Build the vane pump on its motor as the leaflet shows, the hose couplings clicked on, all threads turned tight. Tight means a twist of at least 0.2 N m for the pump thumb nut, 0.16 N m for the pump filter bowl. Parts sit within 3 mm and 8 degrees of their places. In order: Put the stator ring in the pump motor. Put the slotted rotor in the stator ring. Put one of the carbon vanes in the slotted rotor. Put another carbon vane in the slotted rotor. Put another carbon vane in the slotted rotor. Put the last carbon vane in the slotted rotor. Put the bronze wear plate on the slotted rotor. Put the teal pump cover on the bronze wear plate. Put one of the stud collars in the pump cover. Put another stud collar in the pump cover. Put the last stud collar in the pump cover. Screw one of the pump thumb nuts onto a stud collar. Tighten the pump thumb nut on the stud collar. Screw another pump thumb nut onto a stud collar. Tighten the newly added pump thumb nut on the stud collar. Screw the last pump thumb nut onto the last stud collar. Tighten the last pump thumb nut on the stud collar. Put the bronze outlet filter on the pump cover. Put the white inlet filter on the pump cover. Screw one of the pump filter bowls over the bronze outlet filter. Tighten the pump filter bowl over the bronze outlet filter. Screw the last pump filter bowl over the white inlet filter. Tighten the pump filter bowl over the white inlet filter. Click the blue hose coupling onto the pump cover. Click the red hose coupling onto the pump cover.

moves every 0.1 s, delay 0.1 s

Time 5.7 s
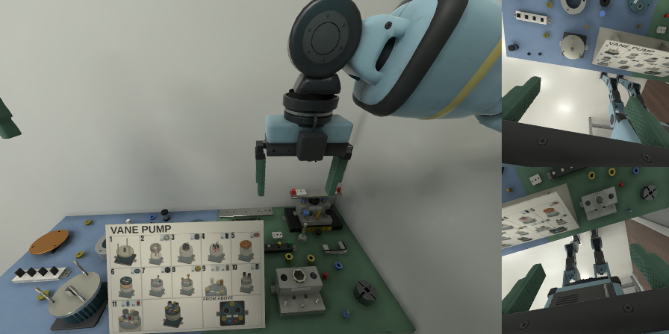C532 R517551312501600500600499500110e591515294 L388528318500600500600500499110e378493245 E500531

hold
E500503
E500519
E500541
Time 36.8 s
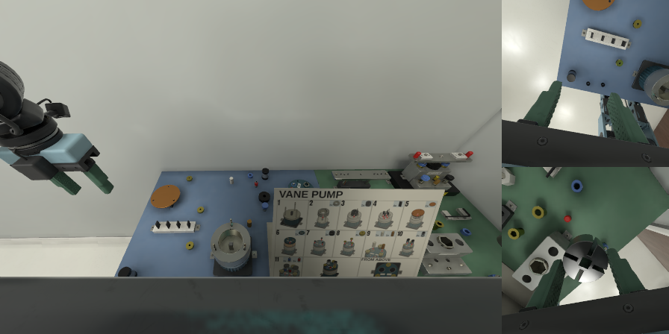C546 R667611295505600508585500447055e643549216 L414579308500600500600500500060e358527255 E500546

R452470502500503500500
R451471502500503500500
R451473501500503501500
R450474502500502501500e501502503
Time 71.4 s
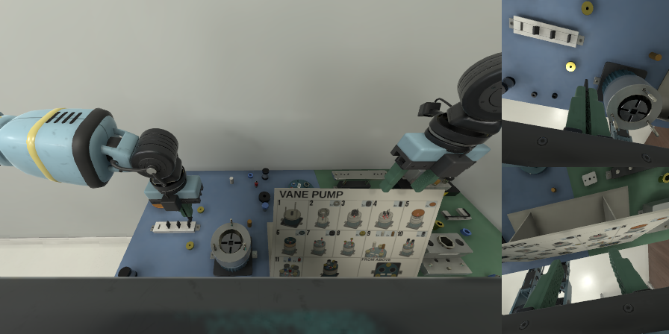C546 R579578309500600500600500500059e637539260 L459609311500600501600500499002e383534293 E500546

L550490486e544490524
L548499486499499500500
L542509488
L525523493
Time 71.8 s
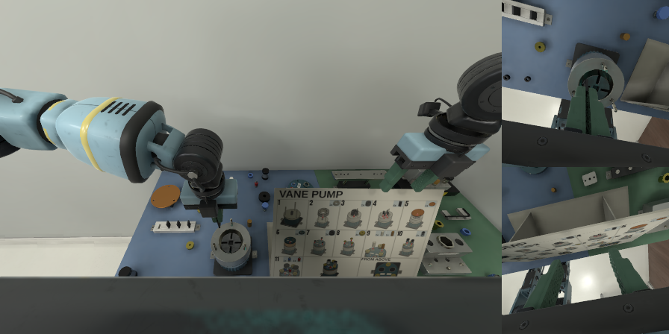C546 R579578309500600500600500500059e637539260 L481608304499600500600501500002e407532306 E500546

L508530498
L500522500
hold
hold
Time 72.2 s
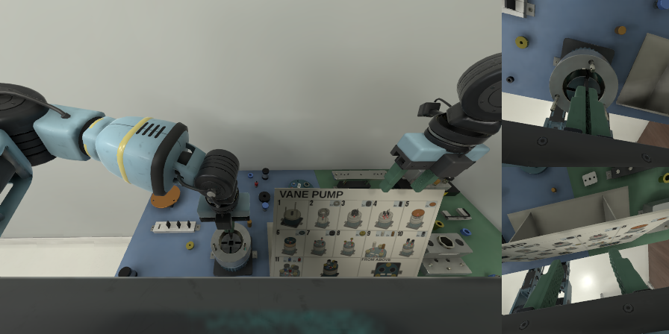C546 R579578309500600500600500500059e637539260 L484617304500600500600500500002e410537308 E500546

hold
hold
L500501500501501500500
L501502500
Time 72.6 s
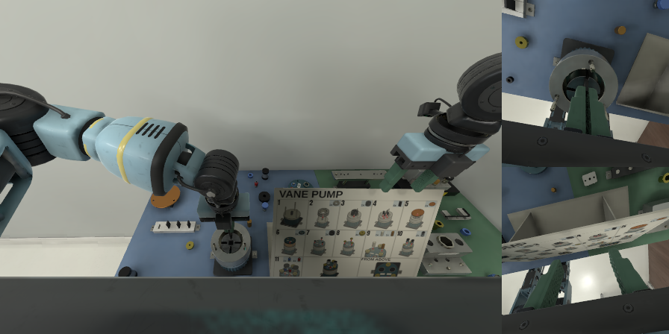C546 R579578309500600500600500500059e637539260 L484617304500600501600500499002e410537308 E500546

L502503500
L501505500
L500506500
L500506500
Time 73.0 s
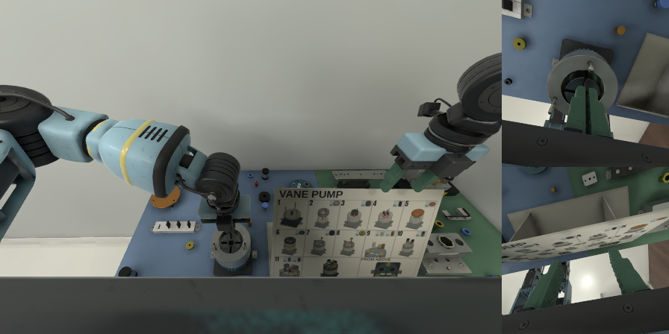C546 R579578309500600500600500500059e637539260 L484619304500600501600500499002e411539308 E500546

L500506500
L500506500
L500505500
L500505500
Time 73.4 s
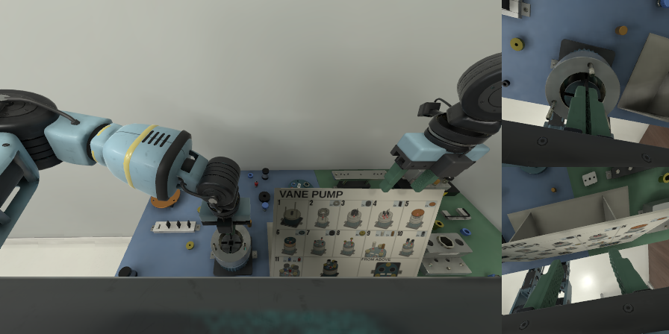C546 R579578309500600500600500500059e637539260 L484621304500600501600500499002e411540308 E500546

L500506500
L500506500
L500506500
L500506500
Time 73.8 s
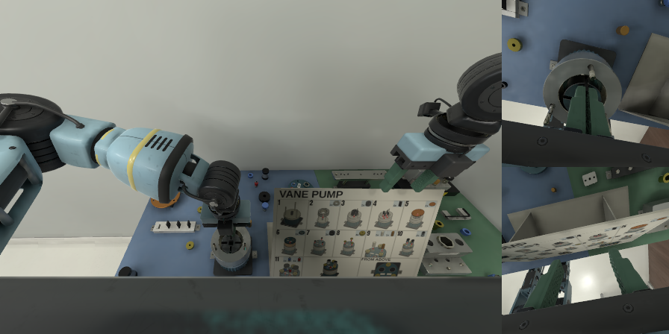C546 R579578309500600500600500500059e637539260 L484624304500600501600500499002e411542308 E500546

L500505500
L500505500
L500505500
L500503500e503498501
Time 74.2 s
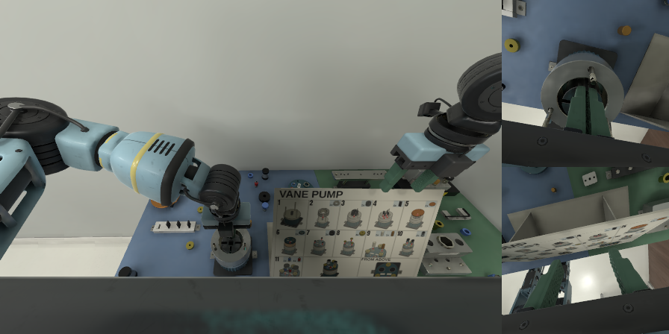C546 R579578309500600500600500500059e637539260 L484626304500600501600500499002e412543309 E500546

L500501500e503497501
Le501499500
hold
L500500500500500500511
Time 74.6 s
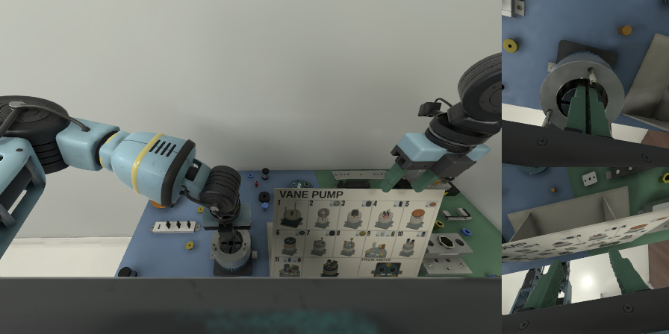C546 R579578309500600501600500500059e637539260 L484626304500600501600500498002e412542309 E500546

hold
hold
hold
L500497500
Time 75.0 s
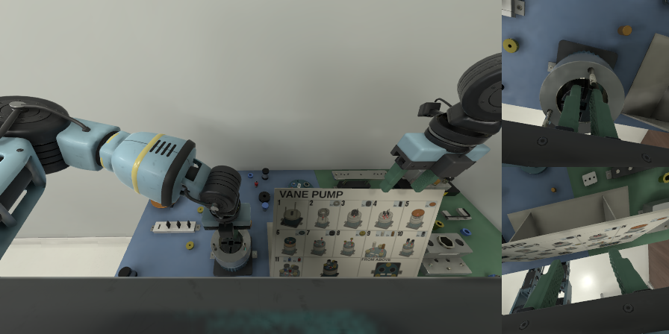C546 R579578309500600500600500500059e637539260 L484626304500600501600500498013e412542309 E500546

L500484500
L498471501
L488469504
L475476508
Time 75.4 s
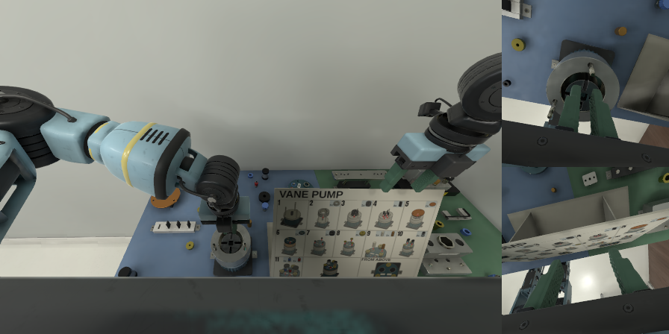C546 R579578309500600500600500500059e637539260 L482616304500600501600500498013e408537307 E500546

L463491512
L455505515500500500505
L453513516e461504479
L454515515
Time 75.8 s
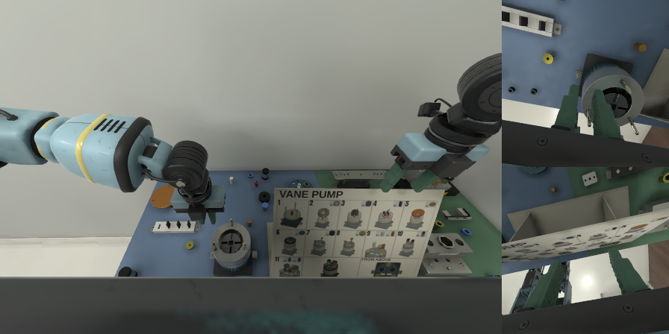C546 R579578309500600500600500500059e637539260 L464617311500600501600500499018e391536299 E500546

L455516515
L455518515
L455519515
L455520515
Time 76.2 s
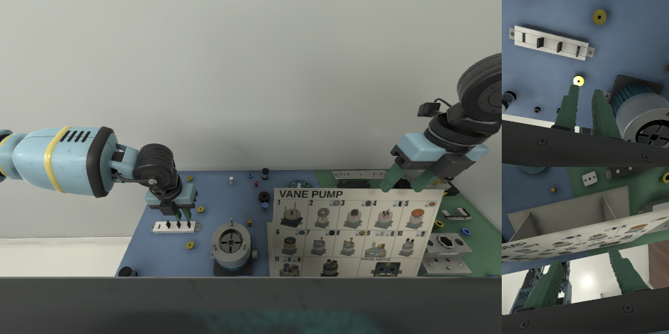C546 R579578309500600500600500500059e637539260 L445624318501600501600499498018e378541289 E500546

L457523514e482508482
L461525513e487508486
L472528509e494511493
L484528505
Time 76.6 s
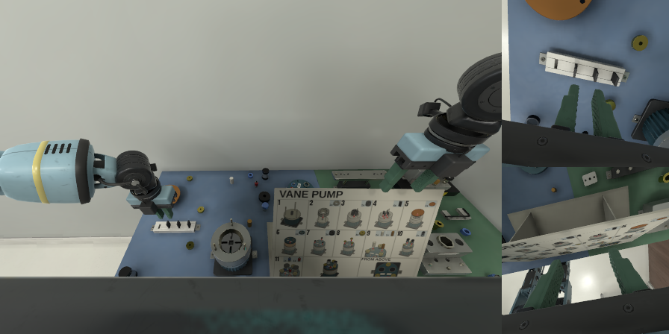C546 R579578309500600500600500500059e637539260 L428635323500600500600500498018e372545283 E500546

L493518503
L499506501500499500500
hold
hold
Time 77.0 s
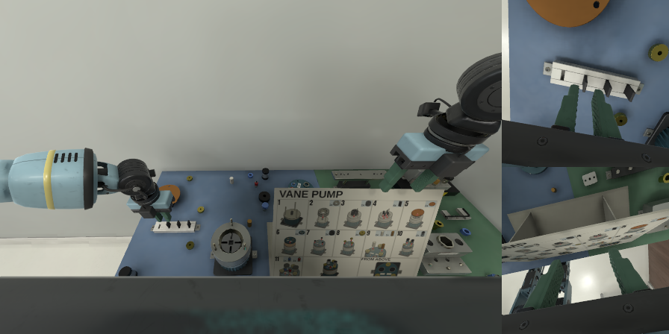C546 R579578309500600500600500500059e637539260 L427640324500600500600500499018e372547283 E500546

L500505500500501501500
L500511500
L500513500
L499512500
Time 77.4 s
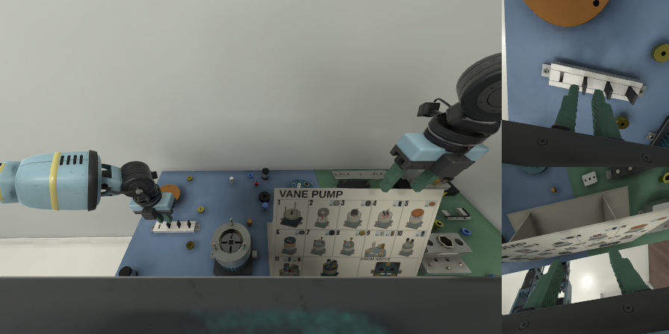C546 R579579309500600500600500500059e637539260 L427644324500600500600500498018e373549284 E500546

L499509500
L500505500
hold
L500501500
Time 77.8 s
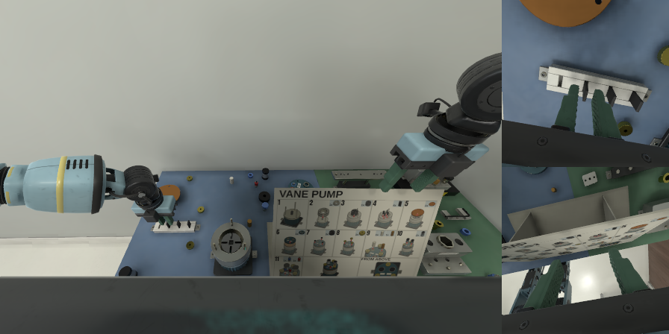C546 R579578309500600500600500500059e637539260 L427646324500600500600500498018e373550285 E500546

L500501500500500500482
hold
hold
hold
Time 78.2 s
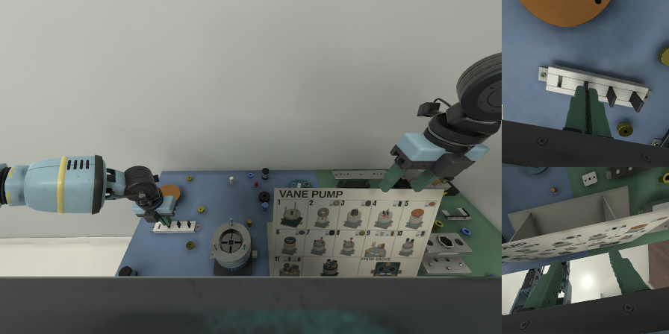C546 R579578309500600500600500500059e637539260 L427647324500600500600500498002e373551285 E500546

hold
hold
L500483500
L502465499
L509455495e494478494
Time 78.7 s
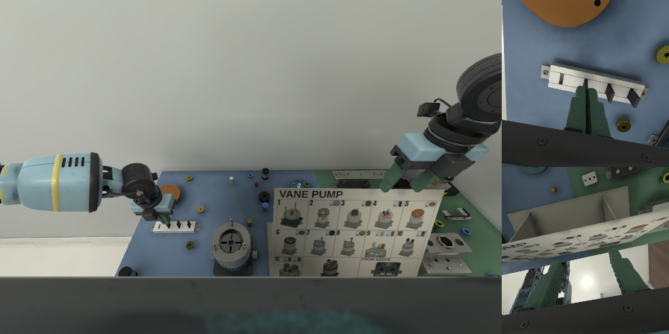C546 R579578309500600500600500500059e637539260 L427639324500600500600500498002e372547283 E500546

L518454491e498478498
L527457487499500500500e504480503
L534461483e509482508
L538466481e513483513
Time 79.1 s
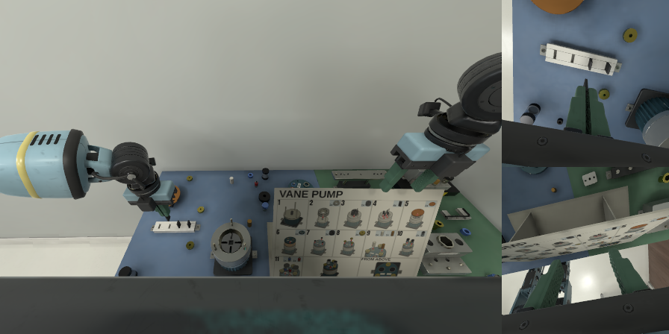C546 R579578309500600501600500500059e637539260 L438620318500600500600500498002e373538284 E500546

L540470480e517484516
L542472479e522484518
L544474478e526484520
L545478477499500499500e531485522
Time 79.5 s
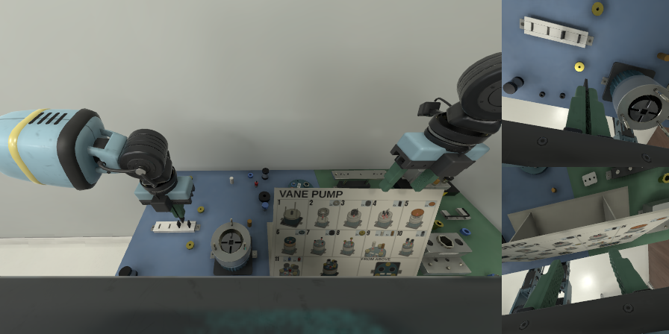C546 R579578309500600500600500500059e637539260 L456608309499600500600501499002e383531292 E500546

L545481477e535485522
L546485477e540487522
L546492477e545491522
L541509480e543502521
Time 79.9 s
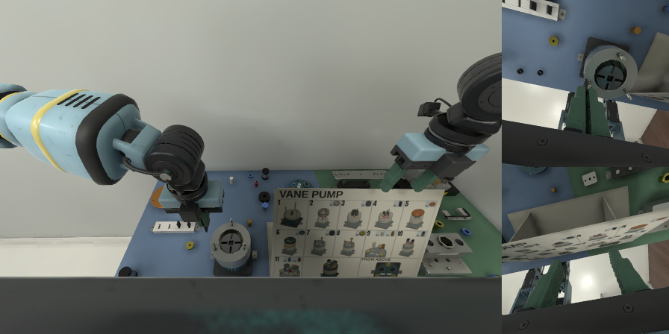C546 R579578309500600500600500500059e637539260 L475601298500600500600500499002e401525302 E500546

L532526485e537513518
L517536492500499499500
L504537497
L499523499500500500500
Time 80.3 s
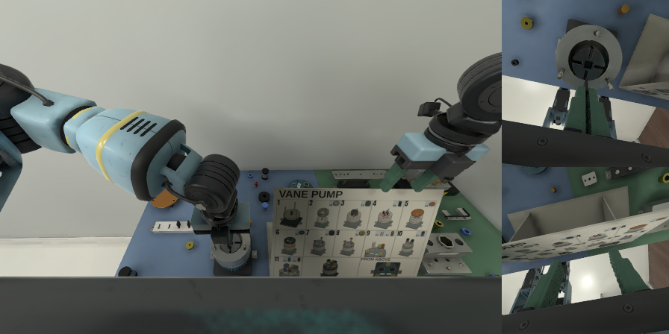C546 R579578309500600500600500500059e637539260 L484615294500600500600500500002e412533308 E500546

L499507500
hold
hold
hold
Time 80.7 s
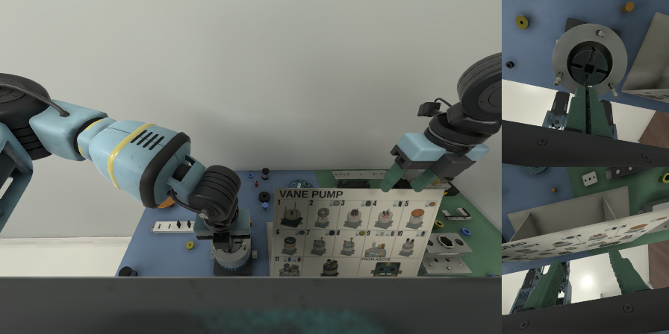C546 R579578309500600500600500500059e637539260 L484617294500600500600500499002e412534308 E500546

L501501501
L502502501501499500500
L501503500
L500505500
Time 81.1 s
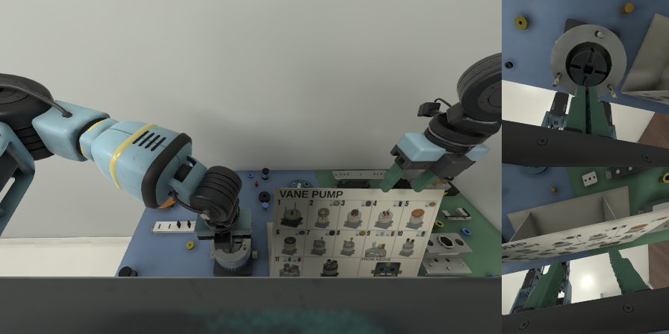C546 R579578309500600500600500500059e637539260 L484617294500600501600500500002e413535308 E500546

L500506500
L500505500
L500505500
L500506500
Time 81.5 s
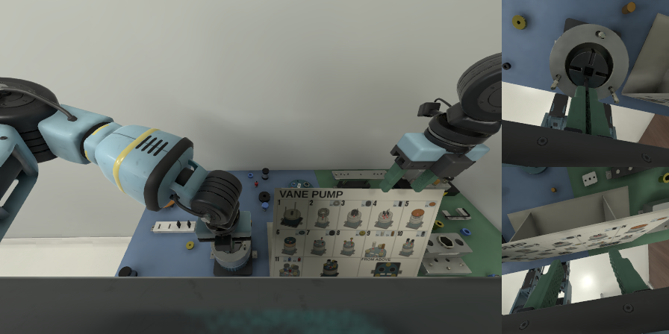C546 R579578309500600500600500500059e637539260 L484620294500600501600500500002e414536309 E500546

L500506500
L500506500
L500506500
L500505500
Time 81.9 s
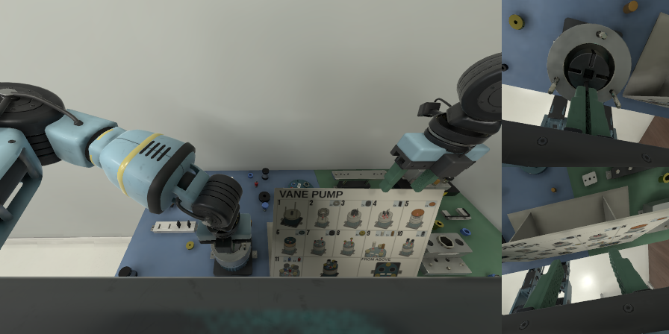C546 R579578309500600500600500500059e637539260 L484623294500600501600500500002e414538309 E500546

L500505500
L500506500
L500506500
L500505500
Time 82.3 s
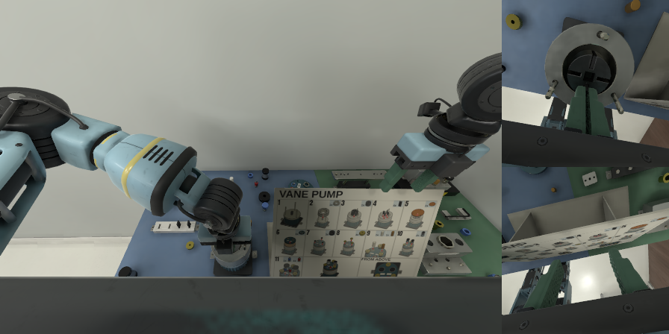C546 R579578309500600500600500500059e637539260 L484625294500600501600500500002e414540309 E500546

L500505500
hold
hold
L500500500
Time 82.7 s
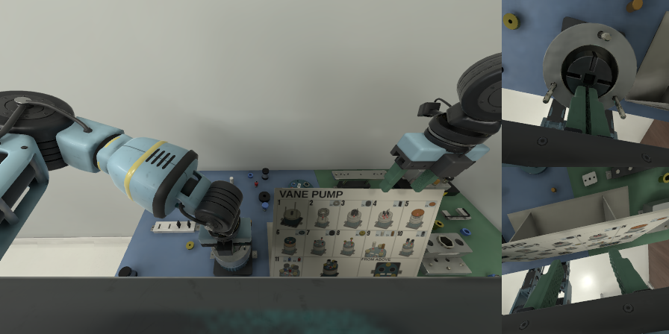C546 R579578309500600500600500500059e637539260 L484626294500600501600500500002e415541309 E500546

hold
L500500500500500500511
hold
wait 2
L500498500
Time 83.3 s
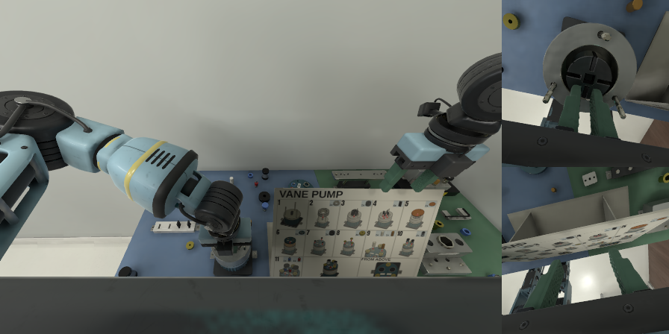C546 R579578309500600500600500500059e637539260 L484626294500600501600500500013e415541309 E500546

L500484500
L499469501e494477496
L493460504e486471492
L485461509e476474488
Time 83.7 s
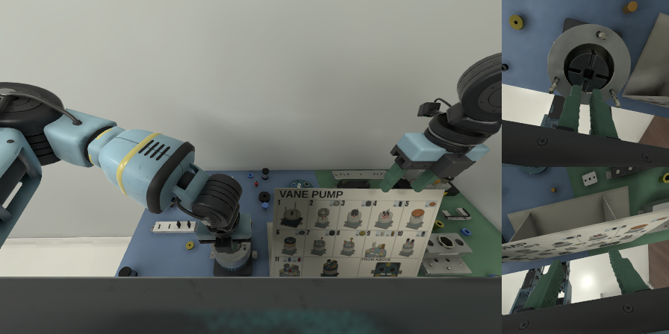C546 R579578309500600500600500500059e637539260 L484617294500600501600500500013e411533307 E500546

L472478517e465487485
L461498524500500500505e458500482
L456512526e458509482
L457518525e463511482
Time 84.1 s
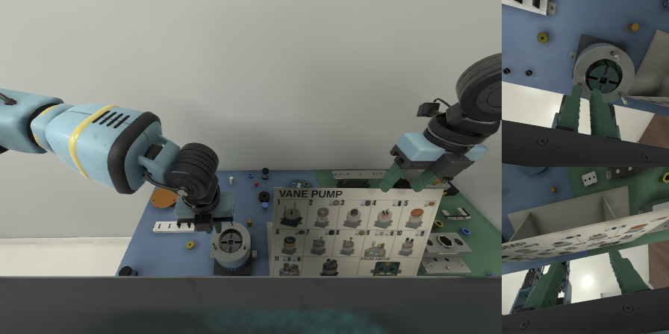C546 R579579309500600500600500500059e637539260 L470610303500600501600500500018e395531300 E500546

L459522524e469513483
L461522524
L461525523
L461528522
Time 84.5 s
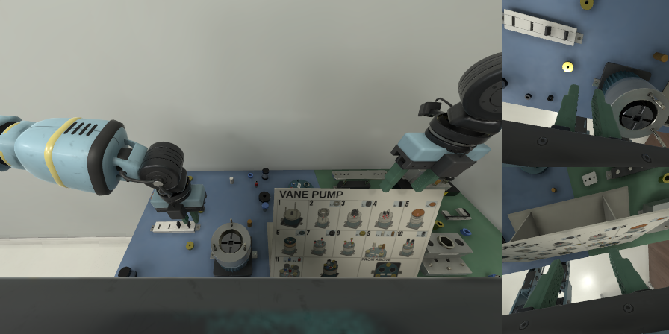C546 R579578309500600501600500500059e637539260 L453620313500600501600500500018e382537292 E500546

L463530522500500500500
L467532520
L477533514e497513498
L487531508
